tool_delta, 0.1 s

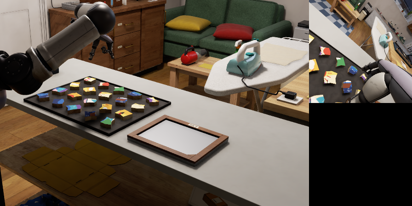R -193 483 1578, -8 99 -6, 80 10 59, 61, tips 13 -11 103, 13 89 104, 5 36 63, -8 33 55. Base. Camera 1522, 1 39 92, 100 -3 0

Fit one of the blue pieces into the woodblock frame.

R453534535493502547499t500500500i500500500m501500500r500500500 B500500500
